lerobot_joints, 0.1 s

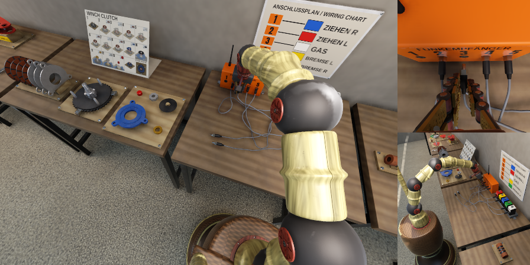R joints -23 20 36 61 -9 44 24, 749 271 74, 34 3 -94, 8 -100 0, 13. Torso joints 79. Base. Camera 42 220 735, 48 20 -85, 38 -93 0
{"j1.pos": -22.9, "j2.pos": 19.9, "j3.pos": 36.1, "j4.pos": 61.2, "j5.pos": -8.9, "j6.pos": 43.8, "j7.pos": 23.8, "grip.pos": 10, "t1.pos": 78.7, "forward.pos": 0.0, "left.pos": 0.0, "turn_left.pos": 0.0}

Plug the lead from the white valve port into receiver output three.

{"j1.pos": -22.5, "j2.pos": 21.7, "j3.pos": 34.9, "j4.pos": 59.6, "j5.pos": -7.8, "j6.pos": 45.8, "j7.pos": 22.6, "grip.pos": 0, "t1.pos": 78.7, "forward.pos": 0.2, "left.pos": 0.0, "turn_left.pos": 0.0}
